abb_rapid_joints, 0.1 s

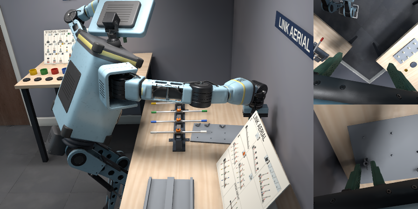R joints 114 43 -96 48 93 -80 -51, 639 -460 803, 0 0 -100, -83 55 0, 24. L joints 43 116 25 126 135 -103 44, 290 356 1136, 0 0 -100, 0 100 0, 110. Torso joints 365. Base. Camera -296 -1437 1628, 36 81 -46, 90 -43 -7
T_ROB_R: MoveAbsJ [114.1,42.8,-95.8,47.9,93.2,-79.8,-51.3], vmax, fine, tool0;
T_ROB_R: g_MoveTo 24.5;
T_ROB_L: MoveAbsJ [43.4,116.4,25.1,125.6,134.8,-102.6,43.8], vmax, fine, tool0;
T_ROB_L: g_MoveTo 110.0;
Set_torso [364.6];
Set_base [0.0,0.0,0.0];

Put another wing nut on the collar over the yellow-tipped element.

T_ROB_R: MoveAbsJ [114.1,42.8,-95.8,48.2,92.9,-79.4,-51.0], vmax, fine, tool0;
T_ROB_L: MoveAbsJ [43.3,116.4,25.1,125.6,134.8,-102.6,43.8], vmax, fine, tool0;
